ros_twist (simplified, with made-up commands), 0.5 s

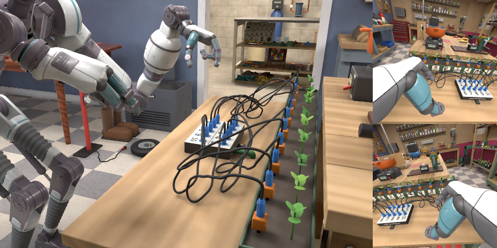R 702 -296 196, 17 62 -76, 97 -25 1, 50, tips 21 9 154, 21 106 155, 9 55 93. L 701 269 183, 19 -60 -77, -97 -25 -5, 50, tips 21 -10 153, 22 -106 155, 9 -54 92. Base. Camera 1084 -856 409, -35 86 -37, 93 37 0

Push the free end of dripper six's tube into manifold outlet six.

right_twist: {linear: {x: 0.000, y: 0.000, z: 0.000}, angular: {x: 0.00, y: 0.00, z: 0.00}}
right_gripper: {position: 0.050}
right_thumb: {thumb_x: 0.000, thumb_y: 0.000, thumb_z: 0.000}
right_index: {index_x: 0.000, index_y: 0.000, index_z: 0.000}
right_middle: {middle_x: 0.000, middle_y: 0.000, middle_z: 0.000}
left_twist: {linear: {x: -0.010, y: 0.027, z: 0.019}, angular: {x: -0.03, y: 0.05, z: 0.05}}
left_gripper: {position: 0.050}
left_thumb: {thumb_x: 0.000, thumb_y: 0.000, thumb_z: 0.000}
left_index: {index_x: 0.000, index_y: 0.000, index_z: 0.000}
left_middle: {middle_x: 0.000, middle_y: 0.000, middle_z: 0.000}
cmd_vel: {linear: {x: 0.000, y: 0.000}, angular: {z: 0.000}}
